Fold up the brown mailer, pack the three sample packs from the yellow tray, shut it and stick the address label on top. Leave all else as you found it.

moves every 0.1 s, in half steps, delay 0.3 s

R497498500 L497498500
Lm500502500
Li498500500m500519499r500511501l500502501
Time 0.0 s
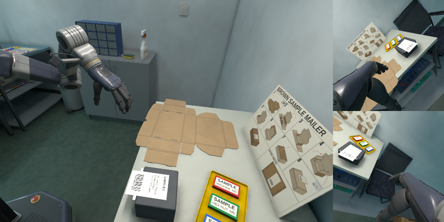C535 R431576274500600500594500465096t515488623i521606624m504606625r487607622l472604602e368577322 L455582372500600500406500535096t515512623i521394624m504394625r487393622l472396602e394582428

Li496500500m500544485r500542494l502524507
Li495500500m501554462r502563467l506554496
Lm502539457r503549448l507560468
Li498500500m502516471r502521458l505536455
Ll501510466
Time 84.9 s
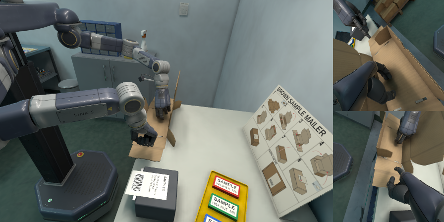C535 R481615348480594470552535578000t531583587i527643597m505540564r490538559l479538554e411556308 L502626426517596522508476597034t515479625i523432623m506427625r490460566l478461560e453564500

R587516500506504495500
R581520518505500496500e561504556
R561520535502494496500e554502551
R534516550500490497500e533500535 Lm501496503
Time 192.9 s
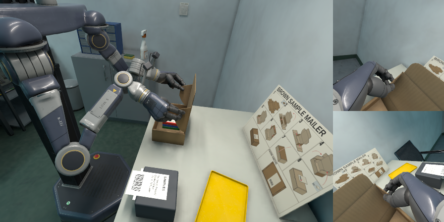C535 R518590377583550526530499405000t516541624i524556626m505554625r490543556l478542551e432608336 L526590431572549451444500417000t519462624i525445626m506448624r490457556l478458551e452609494

R463538521500492506500 L457538489504508507500
R468542522499492511500 L463542487506508510500
R474546519497492515500 L468546487508508512500
R479550518497492515500e474506501 L474550488508508512500
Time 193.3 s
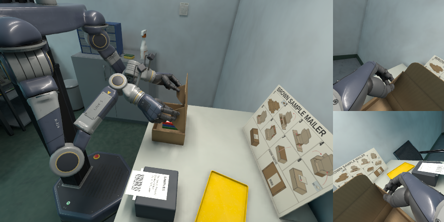C535 R512592378583549526531499405000t516541624i525556626m505554625r490543556l478542551e425611337 L520593432573549451444501417000t517462624i525445626m506448625r490457556l478458551e446612495

R483552517496494514500e479504497 L478550487508508512500
R488552513496494514500 L482550489508508512500
R491550511497492515500 L485548489506508513500t499479491i495517492m500506496
R497534505499490511500i495484493m500490495 L494530492506510510500
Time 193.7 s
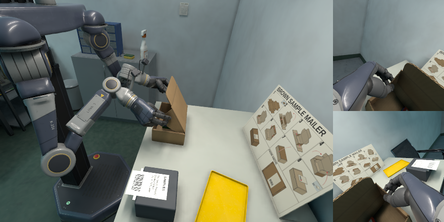C535 R505599379580554526531499405000t515541625i525557626m505554625r490543556l478542551e417614338 L513600433570553453444501417000t517462624i526444627m506449625r490457556l478458551e437614495

R498518501499488508500 L499516496504512507500
R500510500500490506500 L499508496
Lt500478491i493517493m499505498
L496504493503506503500
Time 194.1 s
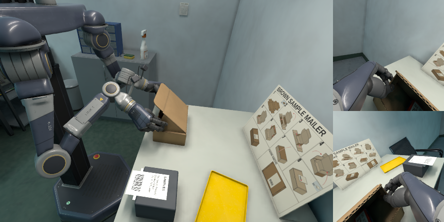C535 R502607379577558526532499405001t515540625i525557626m505554625r490543556l478542551e413614337 L510607433567558454443501418000t516463624i527445626m506450624r490457556l478458551e435614498

R500506506
hold
L497500500500500500500
hold
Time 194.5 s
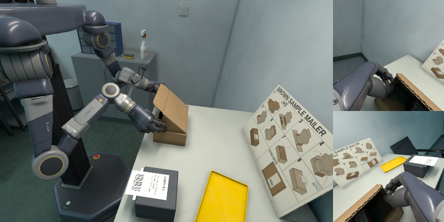C535 R502607379576559527534499406001t515540625i523557626m505554625r490543556l478542551e413614336 L511608433565559452441500420000t515463624i525446626m506449624r490457556l478458551e435613500

L499500498
hold
Lt502481493i496514494m500504498
Lt501492498i498506498m500502500
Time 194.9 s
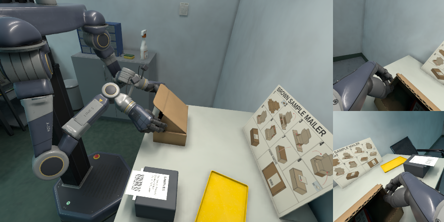C535 R502607379576559527534499406001t515540625i523557626m505554625r490543556l478542551e413614336 L510607433566558453442501419000t515463624i524447626m505450624r490457556l478458551e434614499

Lt500501500i501500500m500499500
Rt500524490i498483493m500491496 Lt500502500i501498500m500498500
Lt500502500i500497500m500496500
Lt500503500i500496500m500495500
Lt500505500i500491500m500491501r500500503l500502503
Li500491499m500492501r500501504l500501503
